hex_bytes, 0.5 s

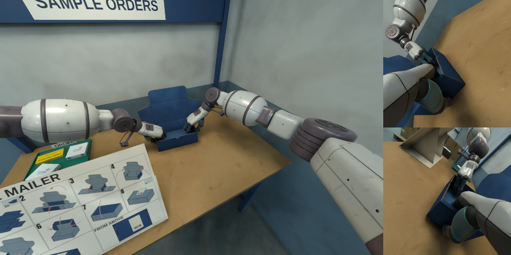R 16 535 594, -4 100 9, -95 -1 -31, 8, tips 22 49 150, 30 77 153, 6 78 153. L -203 543 524, -8 94 34, -97 0 -25, 3, tips 21 -49 152, 28 -73 152, 7 -72 153. Base. Head 3 40. Camera 567, 0 64 77, 100 0 0

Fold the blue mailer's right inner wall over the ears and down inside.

800800800800800800FFF80881B7FD7FE7DB7F48007DA7F9800800800800800800FFF800800800800800800800800800800800800800800
